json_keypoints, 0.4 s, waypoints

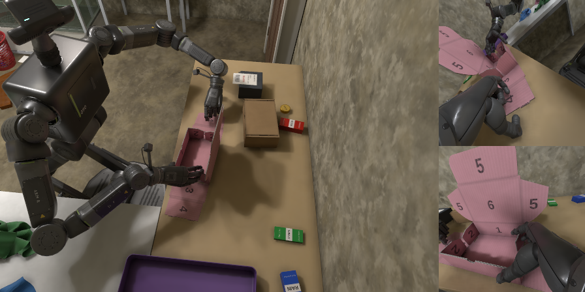R 452 -58 64, 8 72 -69, 100 -3 8, 96, tips 15 -9 124, 22 100 126, 12 108 124, -14 99 121, -28 96 107. L 453 265 5, 1 -19 -98, -4 98 -19, 34, tips 16 -13 109, 15 -81 111, 6 -44 74, -10 -41 66, -21 -39 60. Base. Camera 715 -625 1053, -14 57 -81, 97 25 1
{"right": {"points": [443.0, -143.8, 147.4, 394.3, -56.3, 59.4, 509.9, -59.3, 68.9], "thumb": [15.0, -9.1, 123.7], "index": [22.0, 100.1, 126.1], "middle": [12.1, 108.3, 123.7], "ring": [-13.9, 98.8, 121.3], "little": [-27.9, 95.9, 106.6]}, "left": {"points": [452.3, 287.9, 122.7, 452.0, 291.3, -0.2, 454.2, 238.5, 10.1], "thumb": [15.6, -13.3, 109.1], "index": [15.3, -80.6, 110.6], "middle": [6.4, -43.7, 74.0], "ring": [-9.5, -40.5, 65.8], "little": [-20.9, -39.4, 59.7]}, "base": [0.0, 0.0, 0.000]}

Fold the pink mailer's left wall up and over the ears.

{"right": {"points": [443.4, -144.0, 137.4, 393.2, -55.7, 51.5, 507.9, -60.2, 56.6], "thumb": [15.5, -7.9, 123.6], "index": [21.2, 99.9, 126.1], "middle": [3.6, 102.3, 125.9], "ring": [-12.5, 96.5, 121.2], "little": [-28.2, 97.5, 106.4]}, "left": {"points": [452.7, 267.9, 121.1, 452.5, 271.7, -1.8, 455.2, 218.5, 8.5], "thumb": [15.9, -12.7, 109.3], "index": [14.8, -81.2, 110.5], "middle": [6.4, -43.8, 73.0], "ring": [-9.6, -40.4, 65.1], "little": [-21.6, -38.7, 59.5]}, "base": [0.0, 0.0, -0.001]}
